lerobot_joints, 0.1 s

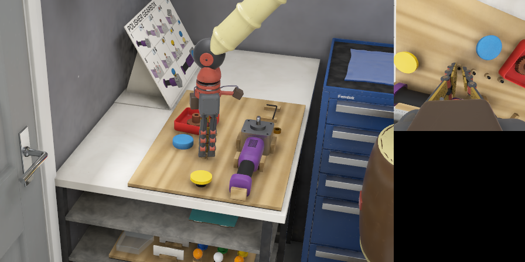R joints 0 24 31 85 0 41 -17, 634 4 42, 0 0 -100, 30 -95 0, 14. Torso joints 258. Base. Camera 385 1549 943, 15 -87 -48, -98 -19 2
{"j1.pos": -0.2, "j2.pos": 24.1, "j3.pos": 30.6, "j4.pos": 84.5, "j5.pos": 0.2, "j6.pos": 40.7, "j7.pos": -17.5, "grip.pos": 11, "t1.pos": 258.2, "forward.pos": 0.0, "left.pos": 0.0, "turn_left.pos": 0.0}

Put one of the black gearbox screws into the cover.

{"j1.pos": -0.3, "j2.pos": 24.2, "j3.pos": 30.5, "j4.pos": 84.4, "j5.pos": 0.1, "j6.pos": 40.9, "j7.pos": -17.4, "grip.pos": 0, "t1.pos": 258.2, "forward.pos": 0.1, "left.pos": 0.0, "turn_left.pos": 0.0}
